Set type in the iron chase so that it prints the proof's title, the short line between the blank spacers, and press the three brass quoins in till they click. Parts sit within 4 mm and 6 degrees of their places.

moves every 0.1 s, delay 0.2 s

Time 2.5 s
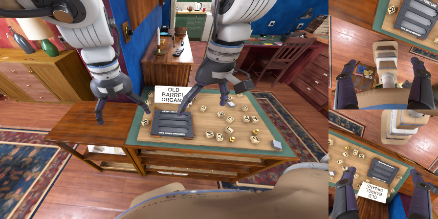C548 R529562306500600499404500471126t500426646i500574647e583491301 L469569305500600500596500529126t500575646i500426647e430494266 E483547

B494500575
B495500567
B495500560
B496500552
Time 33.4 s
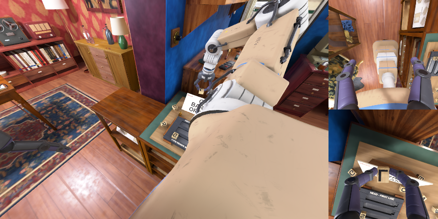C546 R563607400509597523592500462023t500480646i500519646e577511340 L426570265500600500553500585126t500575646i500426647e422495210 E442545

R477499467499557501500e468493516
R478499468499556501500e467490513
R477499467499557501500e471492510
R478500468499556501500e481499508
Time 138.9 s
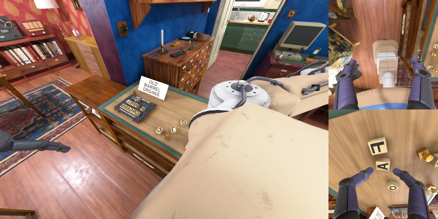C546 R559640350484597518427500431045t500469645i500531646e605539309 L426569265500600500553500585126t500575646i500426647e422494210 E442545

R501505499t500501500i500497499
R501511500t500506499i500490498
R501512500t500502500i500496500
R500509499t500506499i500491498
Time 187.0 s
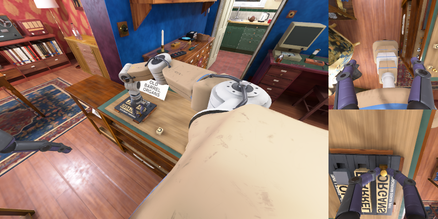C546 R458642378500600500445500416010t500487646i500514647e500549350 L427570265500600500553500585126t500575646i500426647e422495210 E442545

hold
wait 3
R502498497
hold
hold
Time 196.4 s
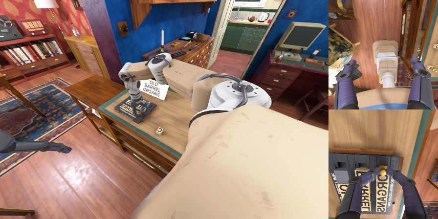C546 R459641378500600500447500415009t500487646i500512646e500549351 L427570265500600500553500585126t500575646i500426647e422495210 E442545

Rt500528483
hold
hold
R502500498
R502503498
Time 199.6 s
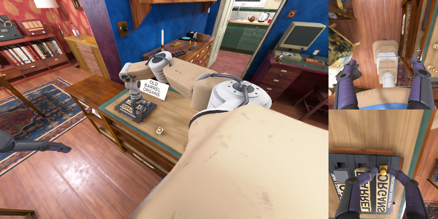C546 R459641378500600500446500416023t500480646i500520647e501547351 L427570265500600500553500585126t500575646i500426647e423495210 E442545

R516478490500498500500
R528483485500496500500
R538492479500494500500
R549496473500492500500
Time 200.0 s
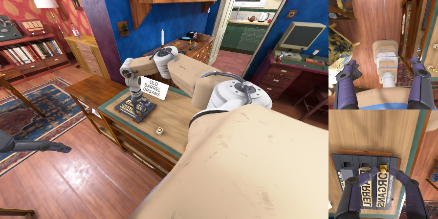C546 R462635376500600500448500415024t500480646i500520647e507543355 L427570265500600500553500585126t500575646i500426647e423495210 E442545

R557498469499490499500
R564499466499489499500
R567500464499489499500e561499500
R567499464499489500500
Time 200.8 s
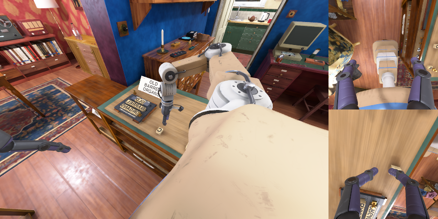C546 R507632353499600501471501404024t500480646i500520647e556542358 L426569265500600500553500585126t500575646i500426647e422495210 E442545

R527499485499496499500
R516499491
R507499495500499500500
R502499498500499500500
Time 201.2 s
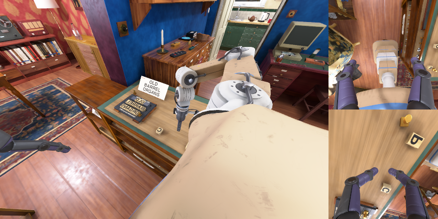C546 R524632344500600500480500402024t500480646i500520647e571543351 L426569265500600500553500585126t500575646i500426647e422495210 E442545

hold
hold
R500498498
hold
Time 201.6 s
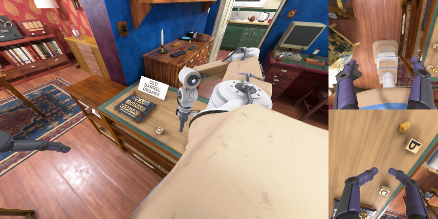C546 R526633343500600500482500402024t500480646i500520647e574543350 L426569265500600500553500585126t500575646i500426647e422495210 E442545

hold
hold
hold
R500499499
R499499500
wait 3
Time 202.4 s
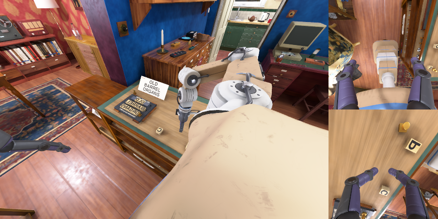C546 R525633343500600500482500402024t500480646i500520647e573543350 L426569265500600500553500585126t500575646i500426647e422495210 E442545

B496500500
B484501500
B468503499
B455504499
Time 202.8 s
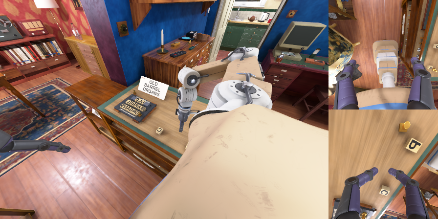C546 R525633343500600500482500402024t500480646i500520647e574543350 L426569265500600500553500585126t500575646i500426647e422495210 E442545

B449504499
B451503499
B461503499
B477502500
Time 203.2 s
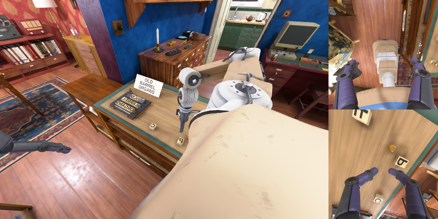C546 R526632343500600500482500402024t500480646i500520647e574543350 L427569264500600500553500585126t500575646i500426647e422494210 E442545

hold
hold
hold
R501498498
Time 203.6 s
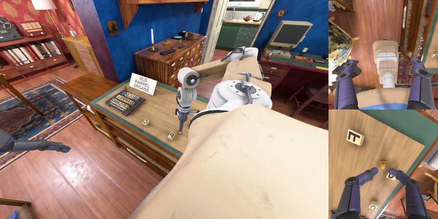C546 R524633344499600500482500402024t500480646i500520647e571543352 L425569265500600500553500585126t500575646i500426647e421495211 E442545

hold
hold
hold
hold
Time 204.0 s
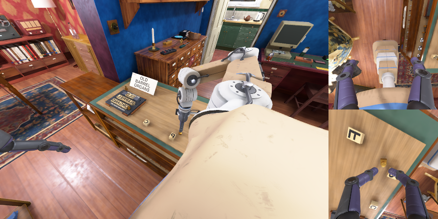C546 R525632343500600500482500402024t500480646i500520647e573543350 L426569265500600500553500585126t500575646i500426647e422495210 E442545

hold
hold
R501504498t500501499i500498499
R501510498t500501500i500499500
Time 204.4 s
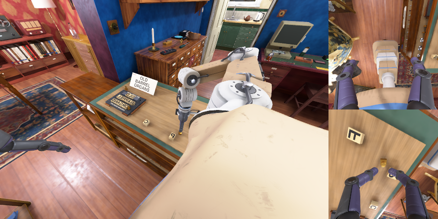C546 R525633343500600500482500402024t500480646i500520647e573543350 L426569265500600500553500585126t500575646i500426647e422495210 E442545

R501515499i500499500
R501516499
R501514498
R500512498t500505500i500495500
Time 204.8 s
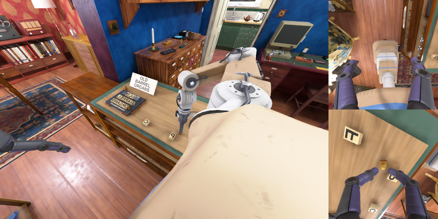C546 R525637343500600500482500402022t500481646i500519647e572544351 L426569265500600500553500585126t500575646i500426647e422495210 E442545

R500508499
R500503499t500505500i500495500
Rt500505500i500495500
Rt500501499i500497499
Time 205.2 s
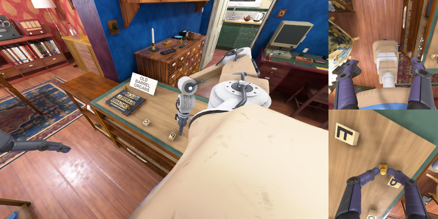C546 R525643343500600500482500402015t500484646i500516647e570545352 L426569265500600500553500585126t500575646i500426647e422495210 E442545

Rt500504498i500493497
Rt500508497i500488495
R500498499t500509497i500488495
R500493499t500509496i500487495
R500486499
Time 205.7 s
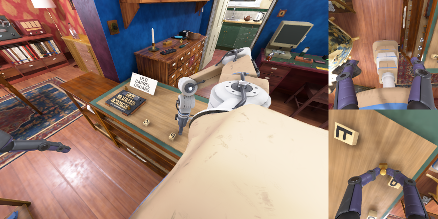C546 R525643343500600500482500402010t500486646i500513646e570545352 L426569265500600500553500585126t500575646i500426647e422495210 E442545

R501477499500503500500
R503472500500508500500t500508497
R504476503500515500500
R504485505500521500500
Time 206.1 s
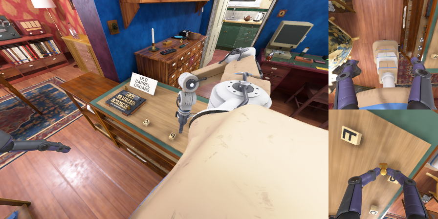C546 R525636343499600500479500402010t500487645i500513646e572544351 L426569265500600500553500585126t500575646i500426647e422495210 E442545

R504493505500522500500
R504497504500519499500
R502498502500512500500
R501498500500505500500
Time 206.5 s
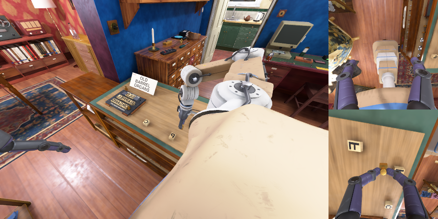C546 R527631346499600500453500412010t500487646i500513646e576543349 L426569265500600500553500585126t500575646i500426647e422495210 E442545

hold
hold
hold
B501500500
B505500500
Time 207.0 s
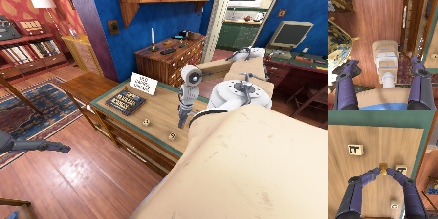C546 R528631346500600500446500416010t500487646i500513646e576543348 L426569265500600500553500585126t500575646i500426647e422495210 E442545

B510499500
B515499500
B521499500
B526499501
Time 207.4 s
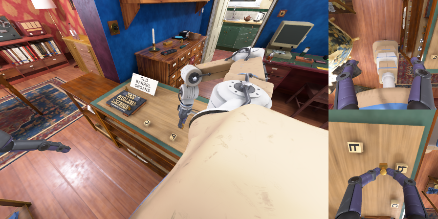C546 R527631347500600500446500416010t500487646i500513646e575543349 L426569265500600500553500585126t500575646i500426647e421495211 E442545

B531498501
B535498501
B539498500
B543498500
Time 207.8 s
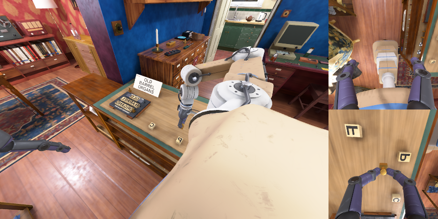C546 R527631347500600500446500416010t500487646i500513646e577543348 L426569265500600500553500585126t500575646i500426647e423495210 E442545

B545498501
B548498501
B550497501
B552497501
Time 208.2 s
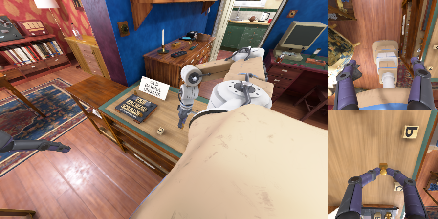C546 R527631346500600500446500416010t500487646i500513646e578543347 L426569265500600500553500585126t500575646i500426647e424495209 E442545

B552497501
B553497500
B552497500
B550498501
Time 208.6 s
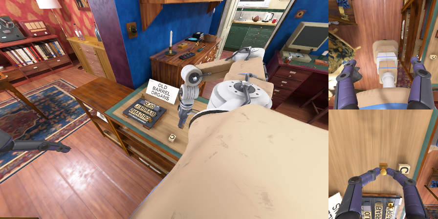C546 R527631346500600500446500416010t500487646i500513646e578543347 L426569265500600500553500585126t500575646i500426647e424495209 E442545

B549498501
B547498501
B544497501
B541498501
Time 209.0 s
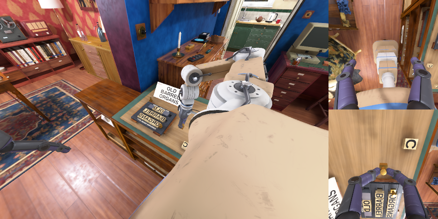C546 R528631346500600500446500416010t500487646i500513646e578543347 L426569265500600500553500585126t500575646i500426647e424495209 E442545

B538498500
B533498500
B528498500
B524499501
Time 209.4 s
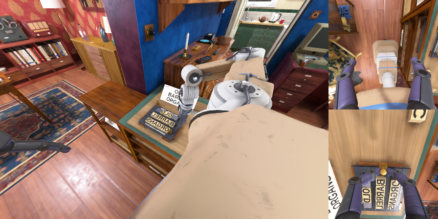C546 R528631346500600500446500416010t500487646i500513646e577543348 L426569265500600500553500585126t500575646i500426647e422495210 E442545

B519499500
B513499500
B507500500
hold
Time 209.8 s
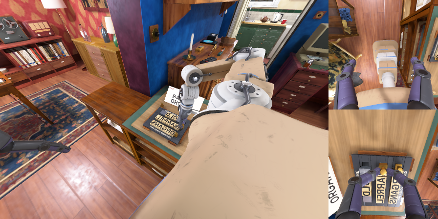C546 R528631346500600500446500416010t500487646i500513646e577543348 L426569265500600500553500585126t500575646i500426647e423495209 E442545

hold
hold
hold
R501504501500501500500
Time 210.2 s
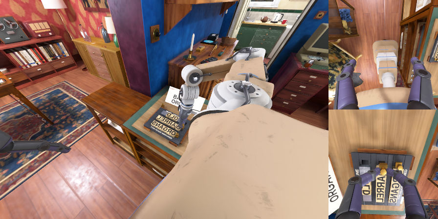C546 R528631346500600500446500416010t500487646i500513646e576543348 L426569265500600500553500585126t500575646i500426647e422495210 E442545

R503509502
R503512501500501500500
R501511500
R499507500
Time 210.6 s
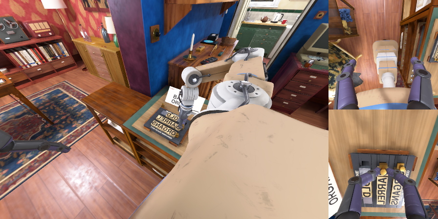C546 R528634347500600500445500416010t500487646i500513646e576543348 L426569265500600500553500585126t500575646i500426647e422495210 E442545

R498503500
R497500500
R497500500
R499502500
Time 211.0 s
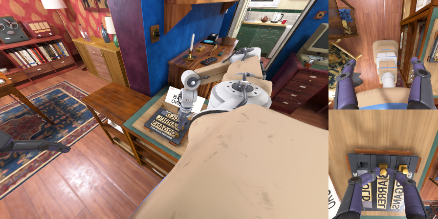C546 R528638348500600500445500416010t500487646i500513646e575543349 L426569265500600500553500585126t500575646i500426647e422495210 E442545

R500503499
R501504498
R501504498
hold
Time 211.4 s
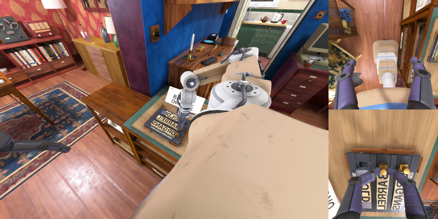C546 R527639348500600500445500416010t500487646i500513646e574543350 L426569265500600500553500585126t500575646i500426647e422495210 E442545

R500499499
hold
hold
hold
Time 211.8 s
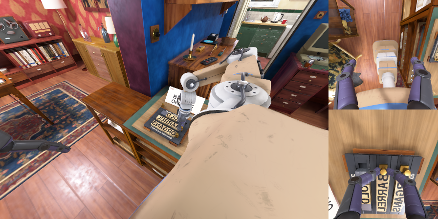C546 R527640348500600500445500416010t500487646i500513646e573544350 L426569265500600500553500585126t500575646i500426647e422495210 E442545

R500501499t500512495i500483492
R501505499t500521489i500470483
R501507499t500530482i500458471
R501508498i500458471
R502510498
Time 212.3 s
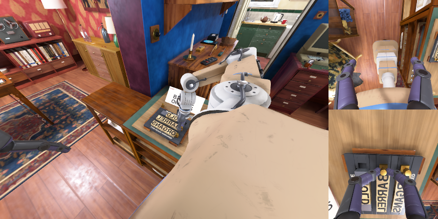C546 R527641348500600500445500416008t500488645i500513645e573544351 L426569265500600500553500585126t500575646i500426647e422495210 E442545

R502511498
hold
R502510498
hold
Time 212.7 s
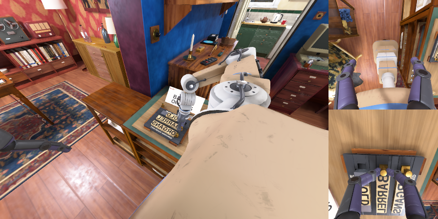C546 R527642349499600500445500416007t500488644i500512644e573544351 L426570266500600500553500585126t500575646i500426647e422495212 E442545

hold
R501504498t500527485i500461476
R501498498t500521490i500468483
R501496498t500516493i500476489
R501494498t500511496i500482493
Rt500509497i500485494
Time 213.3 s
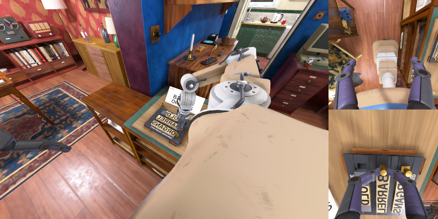C546 R527642349500600500445500416008t500488644i500512645e573544351 L426570265500600500553500585126t500575646i500426647e422495211 E442545

Rt500508497i500488495
Rt500506498i500489496
Rt500506498i500491497
Rt500504499i500494498
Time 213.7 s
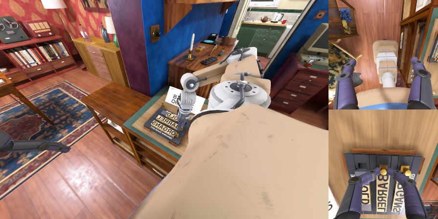C546 R527641348500600500445500416010t500487646i500513646e573544350 L426569265500600500553500585126t500575646i500426647e422495210 E442545

R500498499t500502499i500498499
Rt500499500i500501500
Rt500497500i500503500
Rt500495499i500504499
hold
R500497499t500497500i500503500
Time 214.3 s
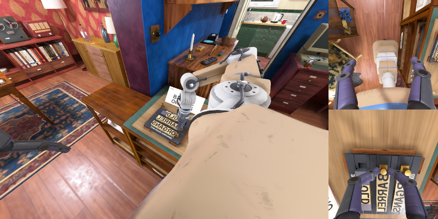C546 R527641348500600500445500416015t500484646i500516647e573544350 L426569265500600500553500585126t500575646i500426647e422495210 E442545

R500493499
R500489500500501500500
R497484506500506500500t500499500i500501500
R492482514500512500500
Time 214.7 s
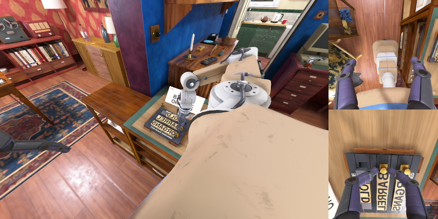C546 R527639348500600500445500416022t500480646i500519646e574543350 L426569265500600500553500585126t500575646i500426647e422495210 E442545

R485487526500521500500
R480494536500529500500
R473497548500538500500
R469498558500545500500
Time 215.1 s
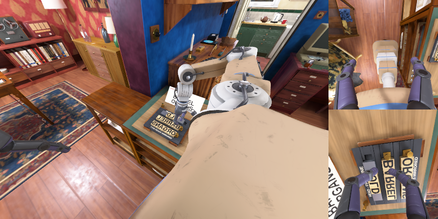C546 R523634357500600500428500431024t500479646i500520646e572543351 L426569265500600500553500585126t500575646i500426647e422495210 E442545

R466498564501550500500e448501519
R465498566501552499500e438501516
R469497558501546500500e439502511
R473499549501539500500e437503504
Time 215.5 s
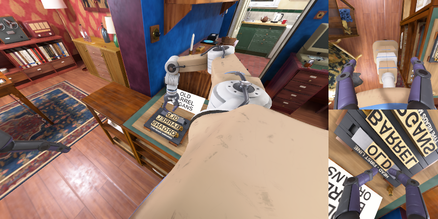C546 R510634381500600499401500490024t500479646i500520646e556544358 L426569265500600500553500585126t500575646i500426647e422495210 E442545

R480500538502530499500e440504499
R486501527502522499500
R492502516502513500500
R497502507502506500500
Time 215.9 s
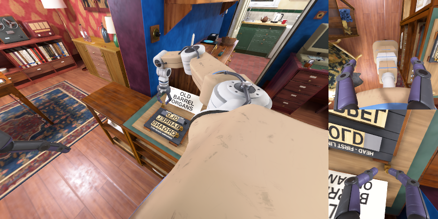C546 R500634400500600498408501540024t500479646i500520646e531544360 L426569265500600500553500585126t500575646i500426647e422495210 E442545

hold
R501499498
hold
hold
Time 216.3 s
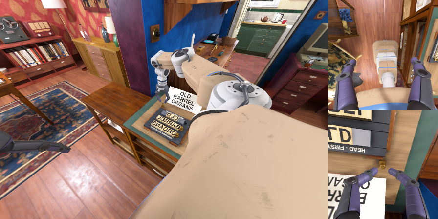C546 R498636404500600500412500548024t500479646i500520646e522547359 L426569265500600500553500585126t500575646i500426647e422495210 E442545

hold
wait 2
R501498496
hold
hold
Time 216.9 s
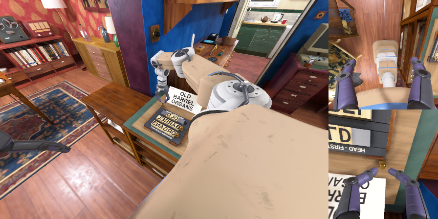C546 R498636404501600500412500548024t500479646i500520646e522547359 L426569265500600500553500585126t500575646i500426647e422495210 E442545

hold
R502505496500499500500t500502499i500497499
R503512496t500505499i500492498
R503515497500499500500t500501500i500498500
R502512497t500503500i500495499
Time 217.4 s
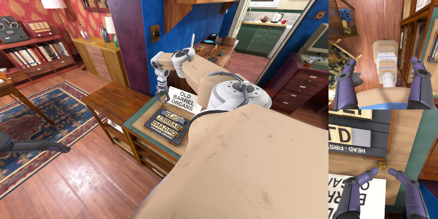C546 R498638404501600500412500547021t500480645i500518646e523547359 L426569265500600500553500585126t500575646i500426647e422495210 E442545

R501507497t500503501i500498501
R501502497i500502501
R501500497t500504500
Rt500501499i500498499
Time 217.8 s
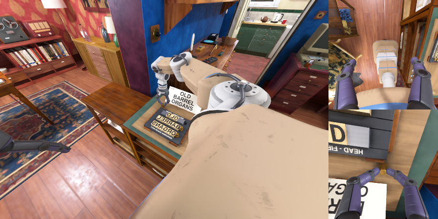C546 R499642404501600500412501547014t500484646i500515646e521551358 L426569265500600500553500585126t500575646i500426647e422495210 E442545

Rt500504498i500491497
Rt500506497i500487495
R501496497t500507497i500489496
R501491497
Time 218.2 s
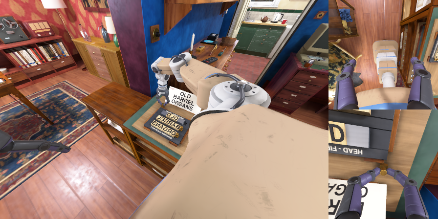C546 R499643404501600500412501547011t500486645i500514646e521551358 L426569265500600500553500585126t500575646i500426647e422495210 E442545

R502485496500499500500
R505476492500496500500
R509469487500491500500
R516473479500483500500
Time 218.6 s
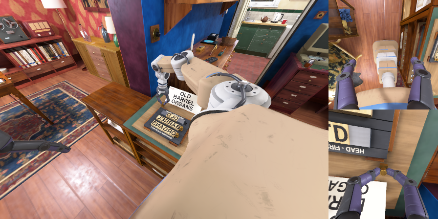C546 R499639403501600500411501546011t500486645i500514645e522549359 L426569265500600500553500585126t500575646i500426647e422495210 E442545

R524482471500474500500
R533491460500464500500
R540496451500455500500
R544498444499448500500
